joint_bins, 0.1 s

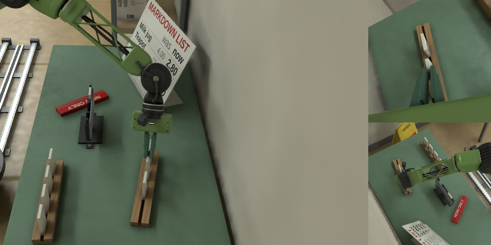R joints -3 53 67 -38 56 -86, 1103 -61 91, 18 -50 -85, -94 -35 0, 7. Torso joints 579. Base. Camera 1453 -787 937, -25 72 -65, 91 40 9

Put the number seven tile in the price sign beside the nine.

128 125 126 130 132 124 0 128 128 128 128
